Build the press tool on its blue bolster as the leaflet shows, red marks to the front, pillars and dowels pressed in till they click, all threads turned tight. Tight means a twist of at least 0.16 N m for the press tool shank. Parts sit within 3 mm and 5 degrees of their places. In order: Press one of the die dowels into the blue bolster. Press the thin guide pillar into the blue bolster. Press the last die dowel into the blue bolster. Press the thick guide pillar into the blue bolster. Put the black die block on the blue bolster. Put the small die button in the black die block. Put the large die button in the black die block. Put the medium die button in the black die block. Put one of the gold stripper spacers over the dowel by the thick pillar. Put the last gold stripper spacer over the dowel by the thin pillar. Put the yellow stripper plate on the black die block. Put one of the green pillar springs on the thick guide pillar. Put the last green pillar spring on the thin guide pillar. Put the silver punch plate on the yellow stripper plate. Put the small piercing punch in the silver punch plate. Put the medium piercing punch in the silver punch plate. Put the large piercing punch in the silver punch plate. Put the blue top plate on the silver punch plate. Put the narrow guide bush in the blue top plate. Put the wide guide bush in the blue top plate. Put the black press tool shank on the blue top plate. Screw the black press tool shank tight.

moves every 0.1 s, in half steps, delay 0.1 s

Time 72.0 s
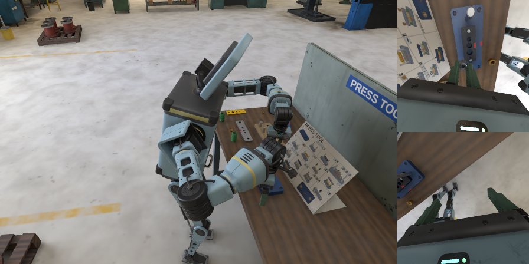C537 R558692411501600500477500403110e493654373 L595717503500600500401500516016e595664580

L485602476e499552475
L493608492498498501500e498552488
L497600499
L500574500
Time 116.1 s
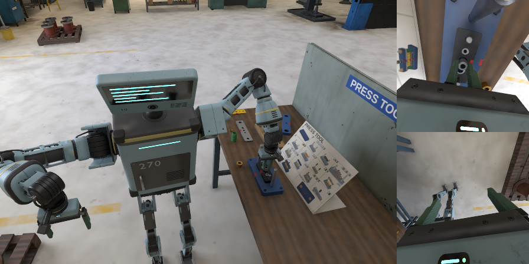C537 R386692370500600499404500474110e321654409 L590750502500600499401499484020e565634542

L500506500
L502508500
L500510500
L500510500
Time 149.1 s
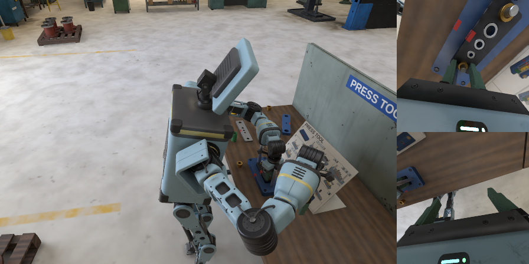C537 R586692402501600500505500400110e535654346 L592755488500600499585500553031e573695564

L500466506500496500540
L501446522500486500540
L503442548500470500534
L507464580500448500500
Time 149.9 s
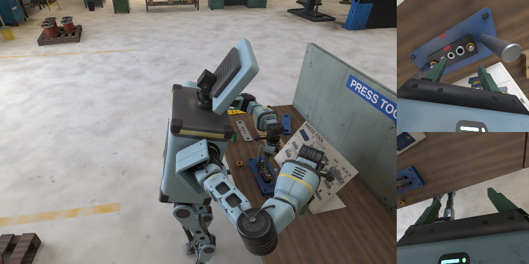C537 R586692402501600500505500400110e535654346 L594743513501600499544500590073e567691583

L506506610500428502500
L508504612500428500500
L506506612500428500500
L508506612500428500500e441486563
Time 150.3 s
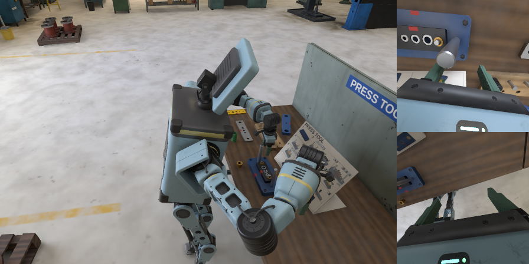C537 R586692402501600500505500400110e535654346 L596744537501600500492500600073e556691601

L506506610500428500500e441482557
L504504612502428500500
L500504610502428500500
L498506610500428502500
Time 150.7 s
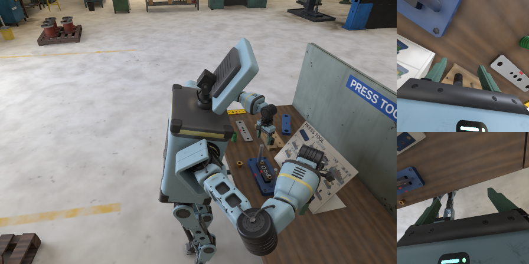C537 R586692402501600500505500400110e535654346 L597745561500600500442500581073e542688614

L496506610500428500500
L492504611500428500500
L488504609500428500500
L484506607500428500500
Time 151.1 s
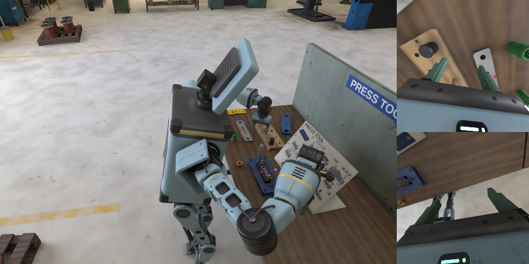C537 R586692402501600500505500400110e535654346 L596746585500600499408500539073e530685622

L482506607502428500500
L478504607502428500500
L476504608500428500500
L472504608500428500500
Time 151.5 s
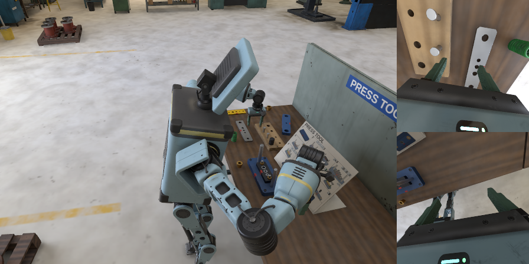C537 R586692402501600500505500400110e535654346 L591748608500600500401500486073e518682627

L470506608500428500500
L470504608502428500500
L468504606502428500500
L468504606500428500500
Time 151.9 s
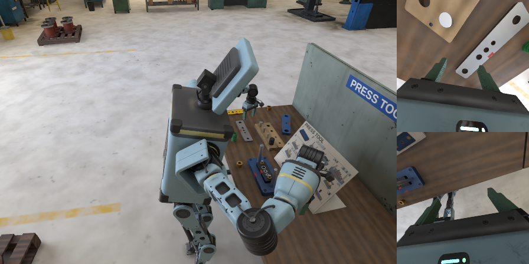C537 R586692402501600500505500400110e535654346 L585749631500600499422500437073e510679629

L466506608500428500500
L468506606502428500500
L468504606502428500500
L468506606500428500500
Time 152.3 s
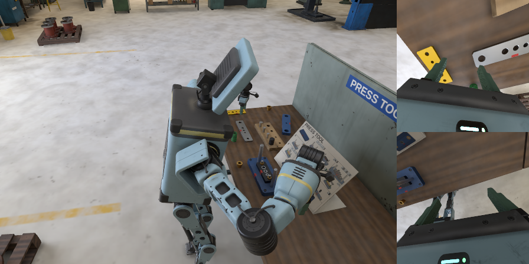C537 R586692402501600500505500400110e535654346 L578750654500600499466499406073e506677630

L470514602500432500500e524508495
L475536582502446500500
L483552559502462500500
L490552531502480500500
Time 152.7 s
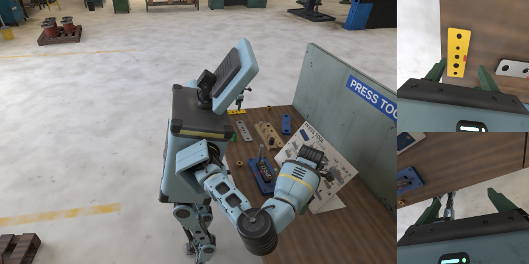C537 R586692402501600500505500400110e535654346 L572755673501600499511499401073e511679629

L499536510
L500518502
L500504500500500500500
hold
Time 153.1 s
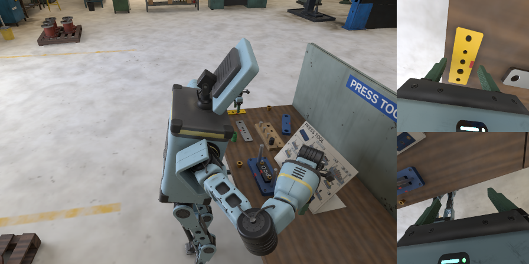C537 R586692402501600500505500400110e535654346 L571762676501600499516499401073e515684627

hold
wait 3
L500512500
L500524500
L500530498
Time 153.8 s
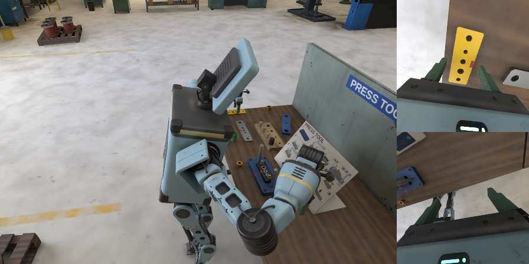C537 R586692402501600500505500400110e535654346 L571762676501600499517499401073e516684627

L500528498
L498516500
hold
L500500500
